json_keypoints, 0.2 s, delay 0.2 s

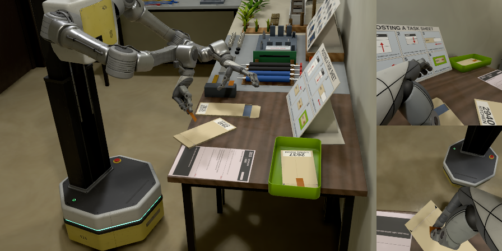R 595 -97 111, 61 -42 -67, -74 0 -67, 0, tips 17 39 134, 19 51 134, 7 48 70, -11 46 62. L 696 162 105, 17 -62 -77, -98 0 -21, 104, tips 6 39 115, 25 -142 112, 6 -143 112, -11 -143 108. Base. Camera 1435 -1561 1000, -44 75 -49, 88 46 -7
{"right": {"points": [521.7, -47.1, 191.7, 602.3, -97.2, 117.5, 587.4, -97.2, 104.1], "thumb": [16.6, 38.7, 133.7], "index": [18.6, 51.4, 134.4], "middle": [6.9, 48.4, 70.1], "ring": [-10.9, 45.5, 61.8]}, "left": {"points": [676.0, 235.5, 197.1, 635.4, 161.4, 91.8, 756.4, 162.0, 117.4], "thumb": [5.7, 39.2, 114.9], "index": [24.7, -141.9, 111.5], "middle": [6.4, -142.8, 112.2], "ring": [-11.2, -143.1, 108.3]}, "base": [0.0, 0.0, 0.000]}

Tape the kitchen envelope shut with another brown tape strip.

{"right": {"points": [514.5, -98.5, 183.1, 608.9, -108.6, 109.1, 595.6, -115.2, 95.7], "thumb": [17.6, 44.7, 132.1], "index": [19.5, 48.8, 133.6], "middle": [6.9, 48.1, 69.7], "ring": [-10.9, 45.7, 62.0]}, "left": {"points": [676.1, 235.4, 197.1, 635.5, 161.4, 91.8, 756.5, 161.9, 117.4], "thumb": [6.1, 39.5, 115.3], "index": [24.7, -142.0, 111.4], "middle": [6.2, -142.8, 112.4], "ring": [-11.2, -143.1, 108.6]}, "base": [0.0, -0.1, 0.000]}
